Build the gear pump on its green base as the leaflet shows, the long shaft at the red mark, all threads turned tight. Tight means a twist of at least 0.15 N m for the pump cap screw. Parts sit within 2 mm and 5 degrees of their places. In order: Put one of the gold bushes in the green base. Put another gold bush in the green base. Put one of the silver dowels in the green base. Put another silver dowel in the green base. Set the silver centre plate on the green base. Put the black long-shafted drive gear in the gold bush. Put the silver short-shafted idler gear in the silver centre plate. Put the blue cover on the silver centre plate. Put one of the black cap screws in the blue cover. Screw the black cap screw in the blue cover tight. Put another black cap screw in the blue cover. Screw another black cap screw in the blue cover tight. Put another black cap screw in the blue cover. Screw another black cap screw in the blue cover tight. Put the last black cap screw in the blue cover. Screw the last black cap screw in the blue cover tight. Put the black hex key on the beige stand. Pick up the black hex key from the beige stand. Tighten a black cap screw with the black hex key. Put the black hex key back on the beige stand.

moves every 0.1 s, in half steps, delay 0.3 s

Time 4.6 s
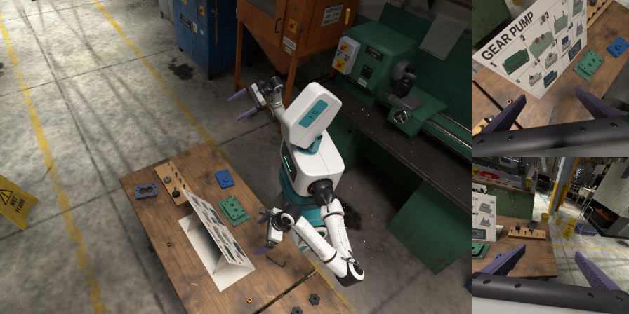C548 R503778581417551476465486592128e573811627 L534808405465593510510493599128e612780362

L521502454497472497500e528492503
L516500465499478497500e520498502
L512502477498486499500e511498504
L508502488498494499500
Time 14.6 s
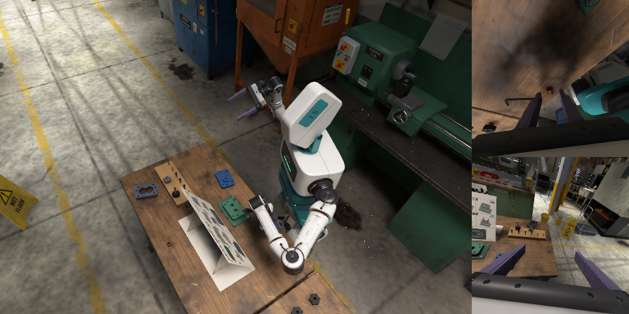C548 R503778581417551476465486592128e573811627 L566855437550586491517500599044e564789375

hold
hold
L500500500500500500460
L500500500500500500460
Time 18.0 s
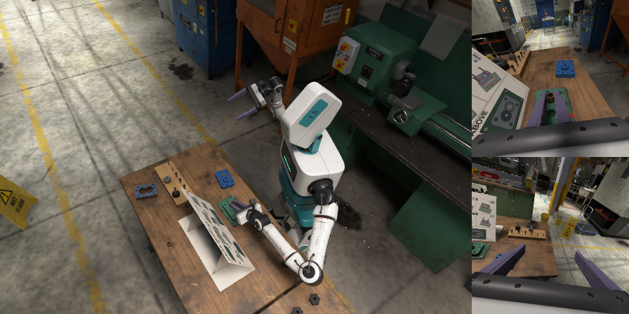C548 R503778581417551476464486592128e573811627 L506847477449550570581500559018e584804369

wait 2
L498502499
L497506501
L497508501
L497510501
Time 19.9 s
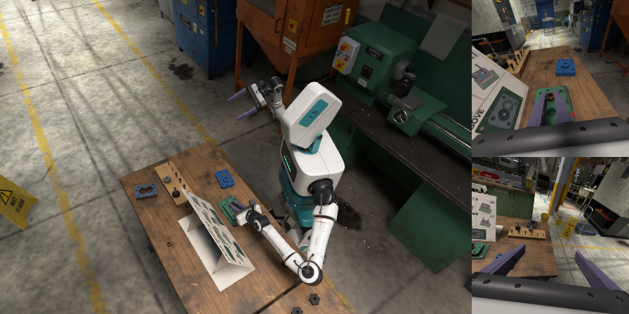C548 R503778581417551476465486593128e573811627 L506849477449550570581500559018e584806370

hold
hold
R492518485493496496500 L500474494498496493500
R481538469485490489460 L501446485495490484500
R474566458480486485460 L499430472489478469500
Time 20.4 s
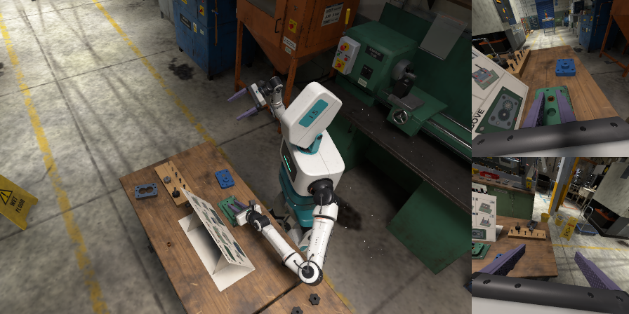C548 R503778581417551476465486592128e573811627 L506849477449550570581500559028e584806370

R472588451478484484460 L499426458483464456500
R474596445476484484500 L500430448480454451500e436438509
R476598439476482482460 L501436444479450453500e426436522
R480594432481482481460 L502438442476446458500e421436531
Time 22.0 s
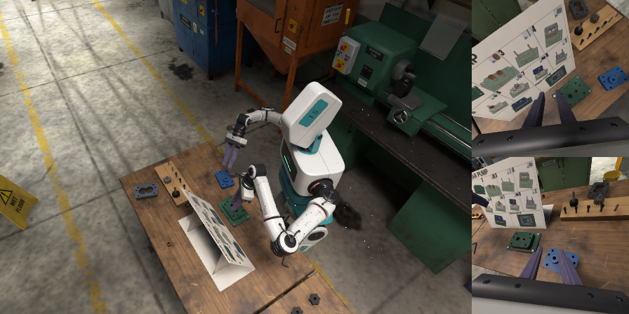C548 R497830522470572438440537571040e554817619 L507811449467594498495500600028e554770383

R497456472528512492500
R487432483533520496500
R484438491536524499500e409404405
R482474498535526501500e441400443
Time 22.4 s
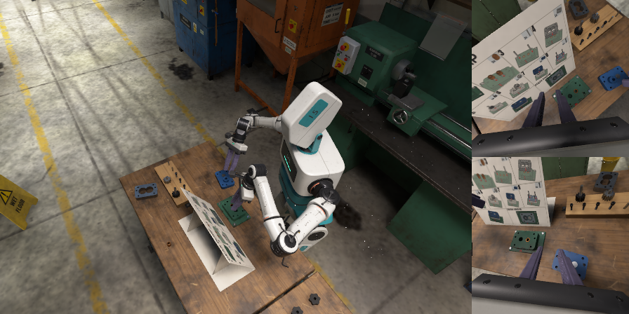C548 R499827511474584452446529579040e531816602 L507811449467594498495500600028e553770383

R482508505528520503500e471422480
R488528505514510502500e494460506
R497530501e505486518
hold
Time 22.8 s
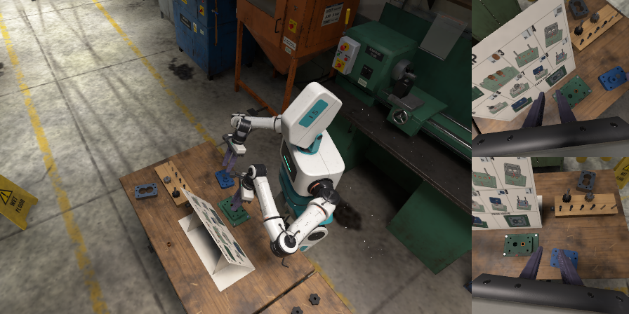C548 R496816509470593481461506592040e511797583 L507811449467594498495500600028e553770383

hold
R500500500
hold
B499500498
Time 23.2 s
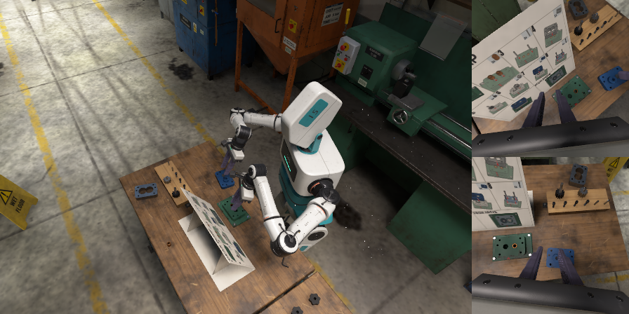C548 R495821510468594489466500594040e510791584 L507811449466594498495500600028e554770383

B494500489
B486500477
B479501465
L503498503 B473501454
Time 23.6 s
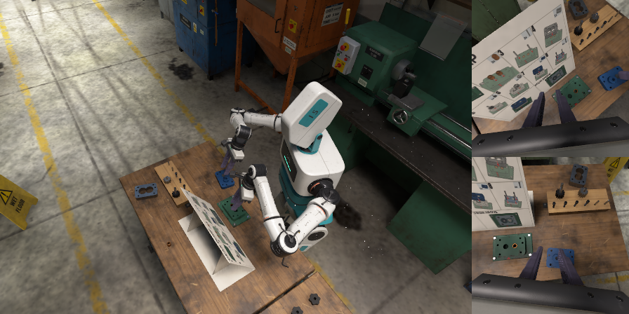C548 R495821510468594488466500594040e511791585 L507811449467594498495500600028e553770383

R502500501 B467502444
R501500503 L499500502 B463502436
B460502431
B458503428
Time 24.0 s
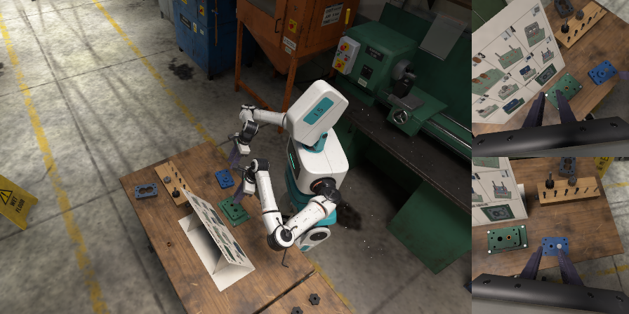C548 R505821522467594492475500597040e528791595 L510811461467594502506500600028e550770390

B457503426
B457503427
R500500500500502500500 B459503431
B463502436
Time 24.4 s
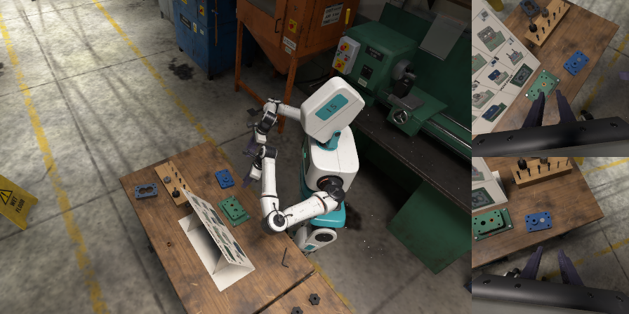C548 R529821546466594498496500600040e568791612 L522811484468594509527500596028e546770406

B468502443
B473502452
B479501463
R499500497 B485500475
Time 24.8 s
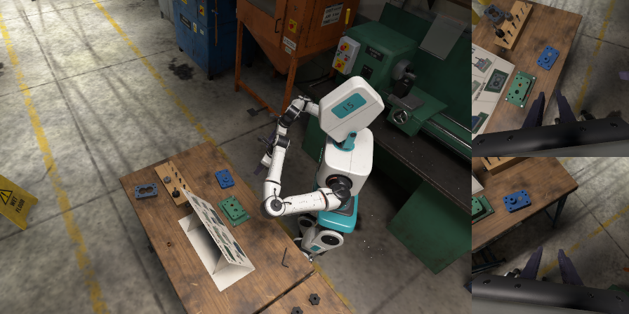C548 R559821563466594506519500598040e611791619 L539811504470594515547500588028e545770424

L498500499 B493500488
R496500499 L499500497
L497502497
L498502499
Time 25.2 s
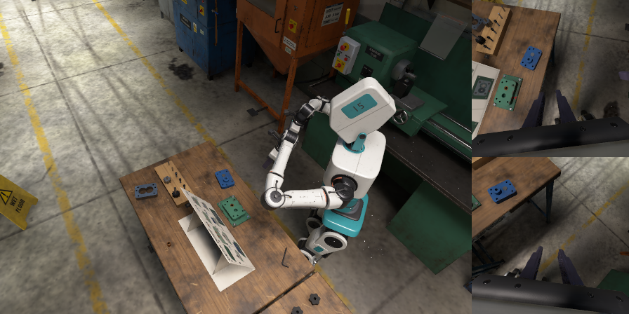C548 R577821569467594510531500595040e635791619 L549811514472594519557500582028e546770433

R502500501500498500500
hold
hold
hold
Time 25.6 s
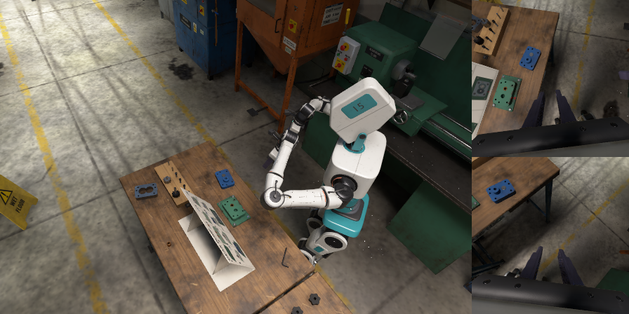C548 R577821569468594510531500595040e636791619 L549811514473594519557500582028e546770433

B502500497
B508500491
B517500482
B525499472
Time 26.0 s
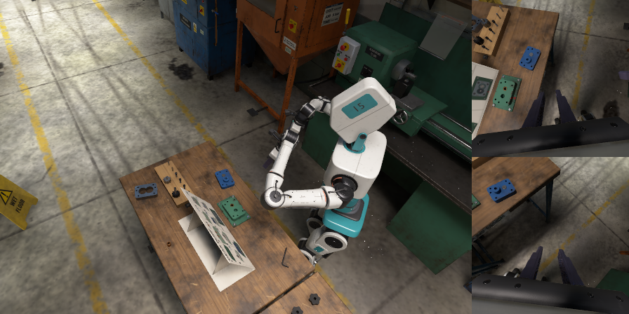C548 R577821569467594510530500595040e636791619 L549811514472594519558500582028e546770433

L497502503 B533499463
B540499455
R501500503 B546498448
B552497441
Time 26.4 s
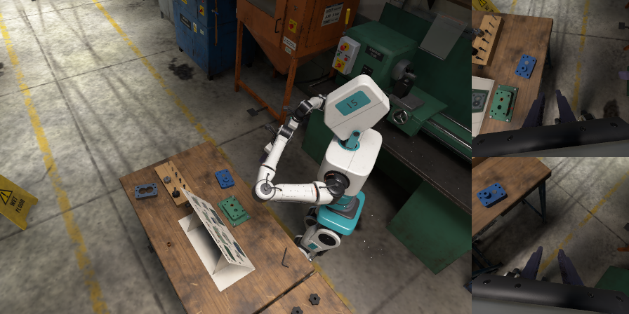C548 R575821579468594512537500593040e637791623 L544811525474594521563500578028e537770442

L501500503 B557496435
R499502502 B561496431
R499502502 L501500503 B564496427
B566495424
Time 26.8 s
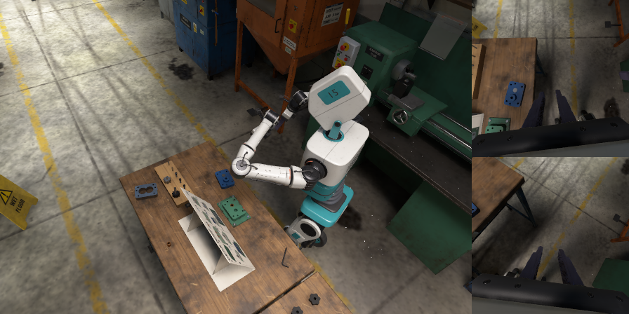C548 R573821603471594518552500585040e640791635 L532811556478594525575500566028e513770473

B567495423
L501500503 B568495423
B568495423
B566495425
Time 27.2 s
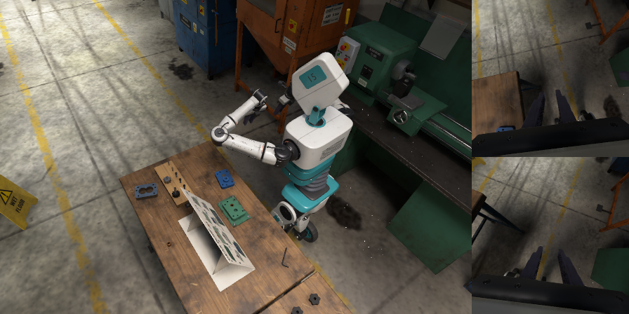C548 R575821636476594524570500571040e649791652 L526811600484594530588500547028e488770522

B563496428
B559496432
B555497437
B550498444
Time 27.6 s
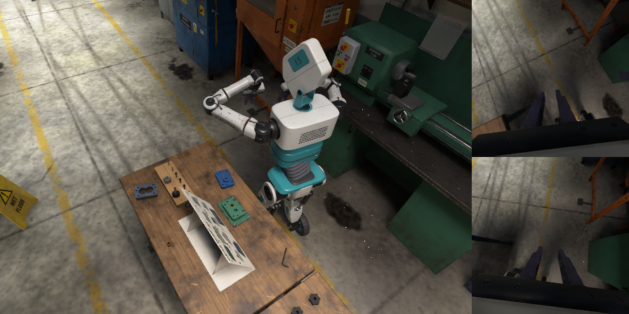C548 R586821669482594529585500553040e662791667 L529811646492594532597500525028e475770579

B544498450
L499498497 B537498457
B530499466
B522500475
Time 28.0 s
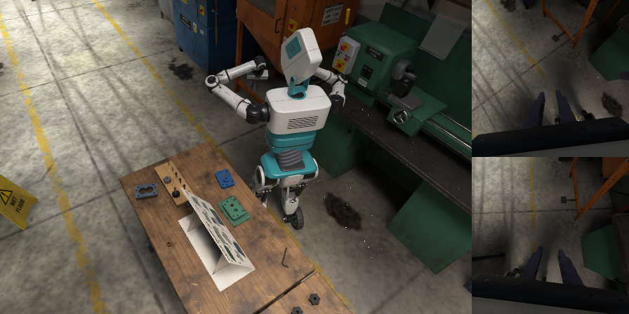C548 R600821693487594532593500536040e675791676 L540811680498594533600500506028e474770628

B514500483
R496498499 L497500497 B507500492
B503500501
B504500507
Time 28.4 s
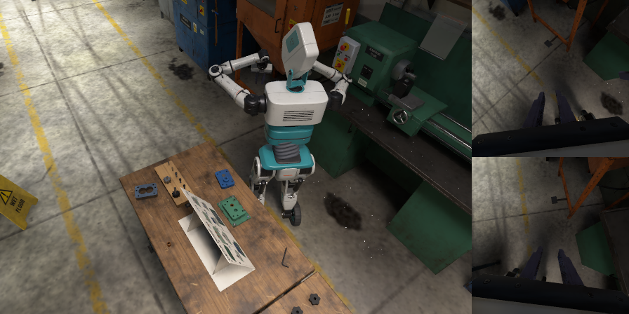C548 R609821703491594533596500526040e683791680 L548811697501594533600500496028e478770654

B509500511
B514500515
B519500520
B522501525
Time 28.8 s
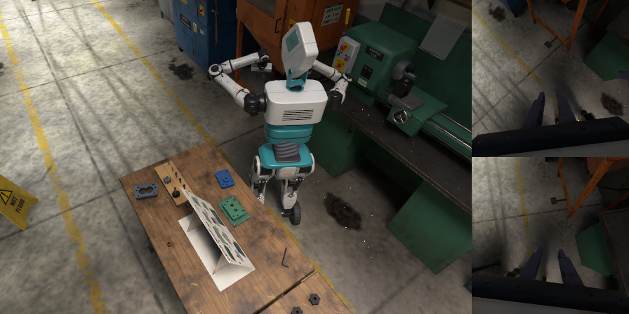C548 R608821705491594533596500527040e682791683 L547811698501594534600500497028e477770657

B526501529
L498500499 B530501534
B534501539
B537501543
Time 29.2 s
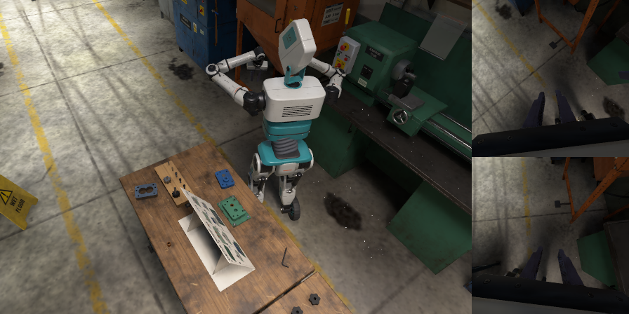C548 R599821715488594532594500534040e676791696 L539811704499594534600500503028e473770657

R498500499 B540502546
R498500499 B544502550
B547502554
B550503558
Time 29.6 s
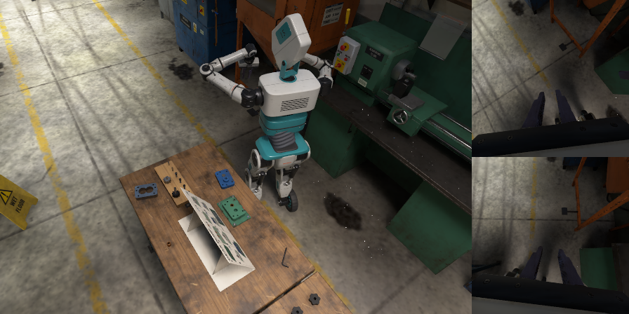C548 R582821731484594530589500545040e660791720 L523811712494594533599500516028e463770658

B553503562
R498500499 B556503565
L498500499 B559504567
B561504570
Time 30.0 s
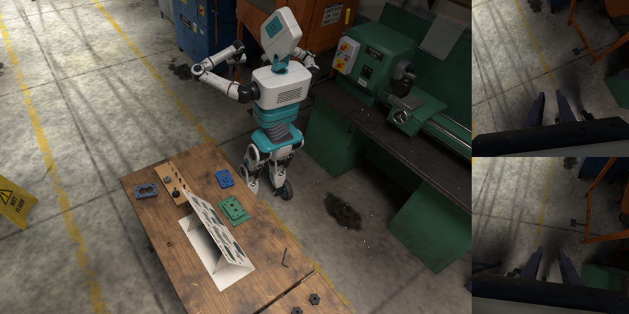C548 R554821748479594527580500560040e634791750 L499811719489594532594500533028e450770656

B563504573
B565505575
B567505577
B569505579
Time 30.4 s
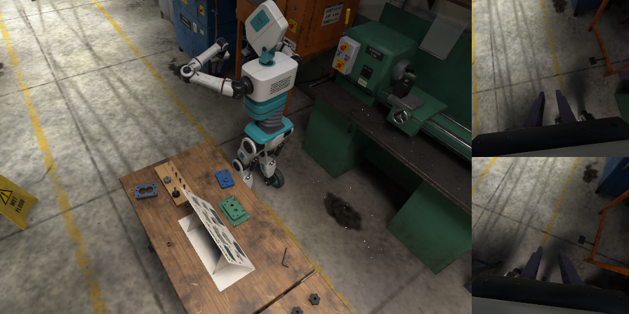C548 R516821763474594522565500576040e595791781 L468811723482594529585500552028e435770651

B570505581
B571505582
R499500497 B571506583
B572506583
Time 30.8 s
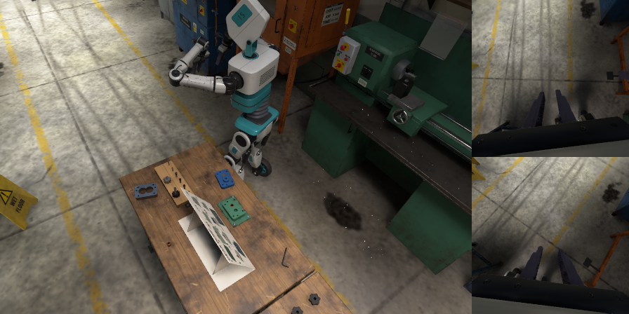C548 R470821769470594515545500589040e543791806 L434811719476594523570500571028e419770641

B573506584
B573505584
B572505584
L501500498 B572506584
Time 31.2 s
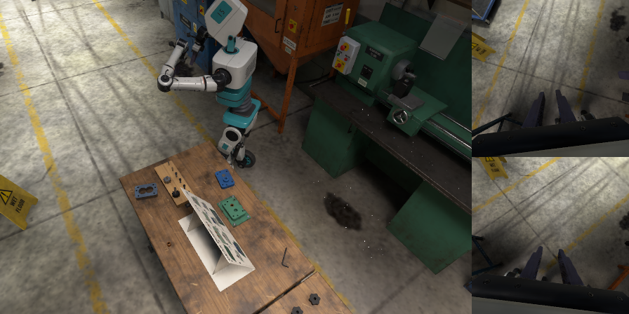C548 R421821764467594507521500598040e482791818 L399811706471594516549500587028e405770627

B572506583
B571505582
B570505581
B569505579
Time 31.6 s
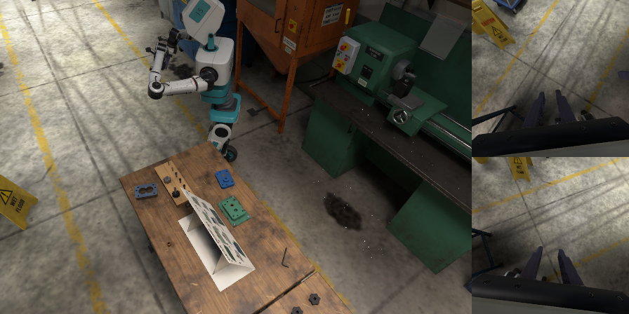C548 R375821745466594498494500600040e419791814 L369811684467594508525500597028e395770609

B567505577
B565505576
B563504574
B562504571
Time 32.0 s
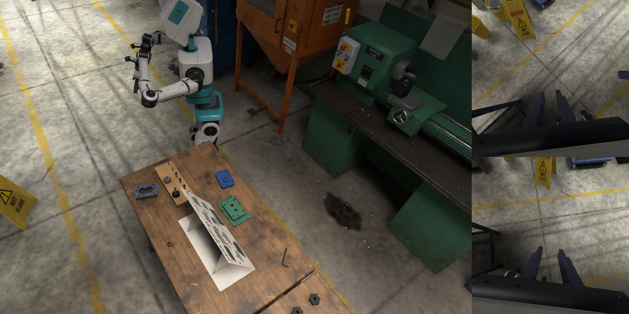C548 R336821717468594489470500595040e362791794 L346811656466594500500500600028e390770590

B559504568
B556503565
B554503562
B551503559
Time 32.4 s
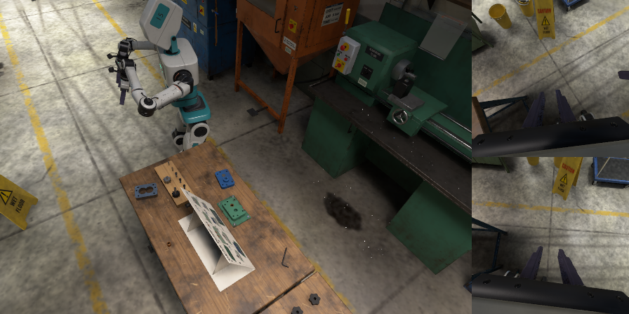C548 R309821684471594482449500586040e316791765 L332811627467594492477500597028e390770572

B548502555
L500500500 B545502551
B541502547
R499500502 B537501544
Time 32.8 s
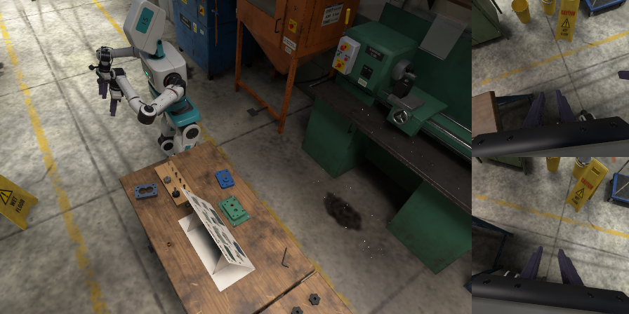C548 R292821652475594477433500575040e283791731 L325811600469594486459500591028e393770557

B534501540
B531501535
B527501530
B522500526
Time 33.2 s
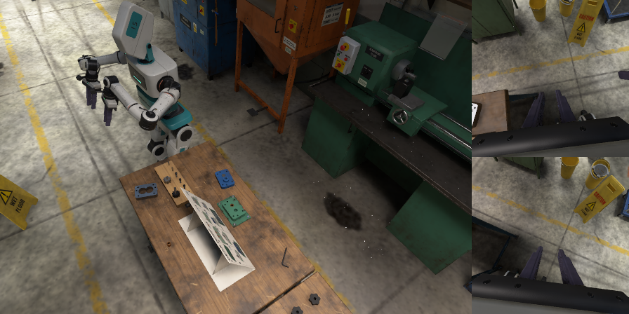C548 R283821626478594474423500564040e262791702 L324811579472594482446500584028e397770546

B518500521
R501498503 B514500517
R499498502 L499500502 B510500512
B506500507
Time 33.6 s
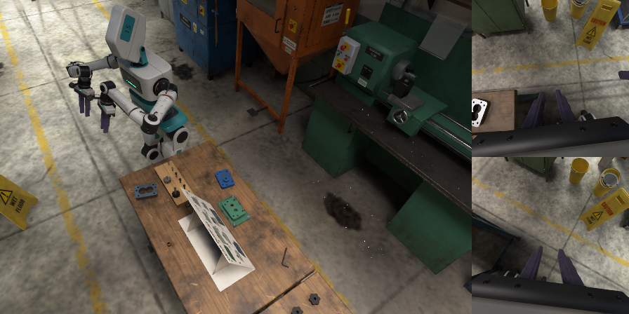C548 R280821609481594472418500557040e251791682 L324811566474594480439500579028e401770540

hold
hold
hold
hold
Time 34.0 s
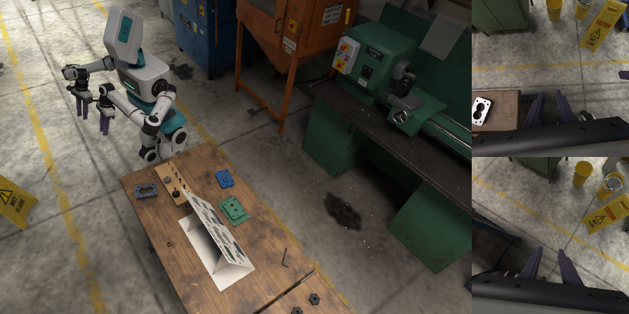C548 R279821603482594471416500554040e247791673 L325811562474594479436500577028e402770537

hold
B504500499
B515500497
B529500495
B542500493
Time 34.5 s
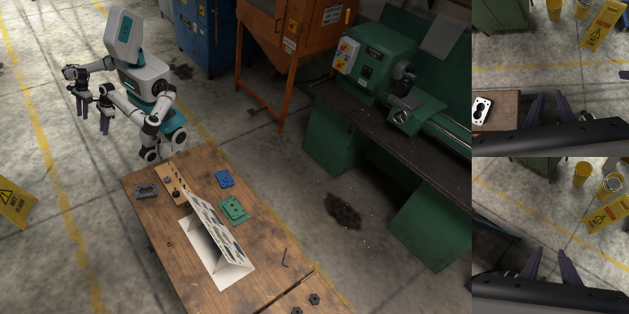C548 R279821604482594471416500554040e247791673 L325811562474594479436500577028e402770537

B551500491
B557499489
B558499489
B556499490
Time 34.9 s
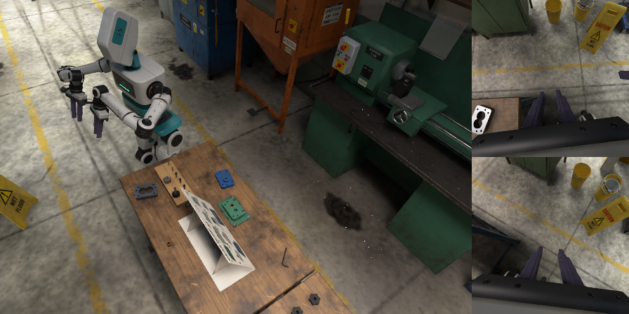C548 R271821597481594471417500556040e239791667 L316811555474594479438500578028e393770528

B549500491
B540500493
B528500495
B514500497
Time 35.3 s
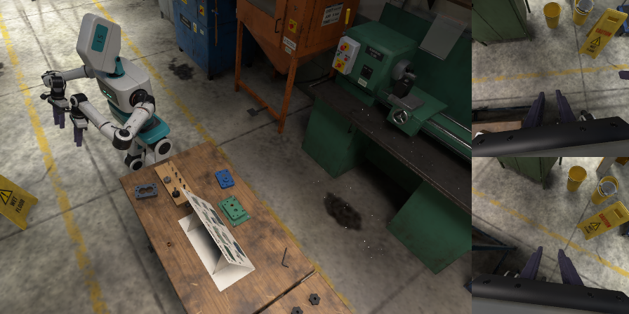C548 R251821581480594472419500558040e222791652 L295811537473594480440500580028e371770509

hold
hold
hold
hold
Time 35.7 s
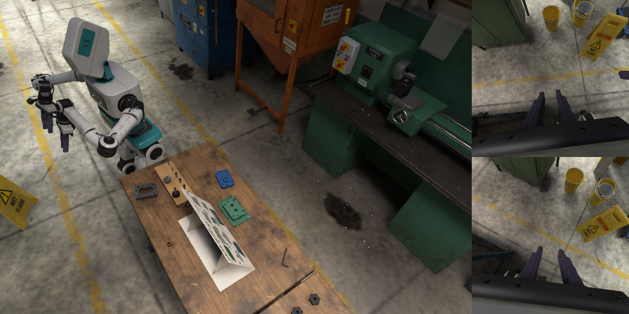C548 R240822573480594473420500560040e213791645 L283812529473594481442500581028e359770499

hold
hold
L505500497500498500515
L525506483501492498500
